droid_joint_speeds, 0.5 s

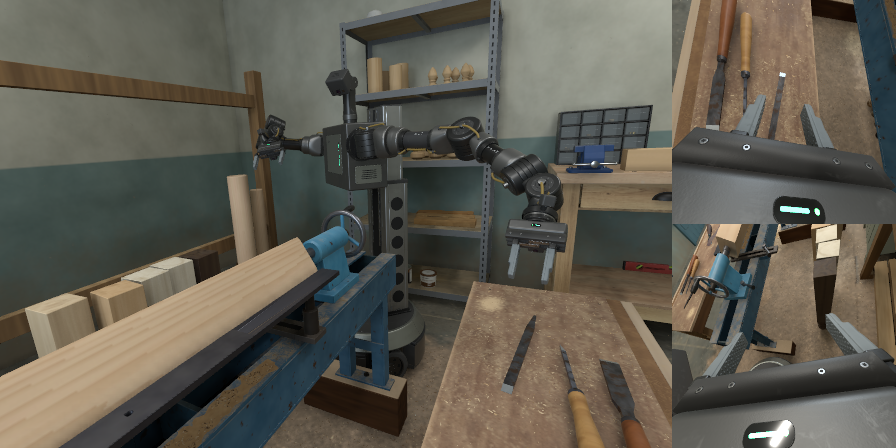R joints 94 41 -61 141 -64 -4 -43, 421 -59 1006, 29 74 -61, 88 -45 -13, 110. L joints 83 121 -127 47 -2 42 -86, 23 966 794, 58 41 -71, 57 -82 0, 50. Torso joints 583. Camera 589 1488 1082, -28 -93 -23, -95 30 -6

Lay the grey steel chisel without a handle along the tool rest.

[-0.01, 0.00, 0.00, 0.00, 0.00, 0.00, 0.00, 0.00, 0.01, 0.00, -0.01, -0.01, 0.00, 0.00, 0.00, 0.55, -0.093]
